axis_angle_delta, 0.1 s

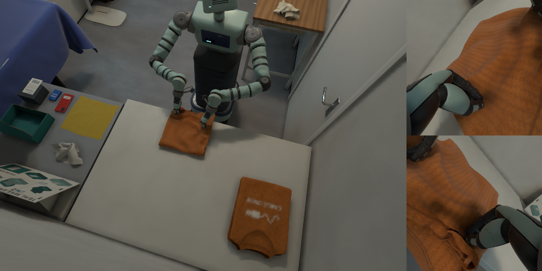R 606 -88 21, 0 1 -100, 100 0 0, 0, tips 12 36 104, 17 45 105, 4 45 105. L 640 96 20, 1 0 -100, -98 20 -1, 0, tips 13 -34 104, 17 -44 105, 4 -45 104. Base. Camera 1285 292 1315, -40 -13 -91, -32 95 1

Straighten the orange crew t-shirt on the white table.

right position: 0.1 0.0 0.5; rotation: -0.05 1.00 0.00 1.5; thumb: 0.0 0.0 0.0; index: 0.0 0.1 0.0; middle: 0.0 0.0 0.0
left position: 0.0 0.0 -0.2; rotation: 0.26 0.76 -0.59 0.1; thumb: 0.0 0.0 0.0; index: 0.0 -0.1 0.1; middle: 0.0 -0.2 0.1
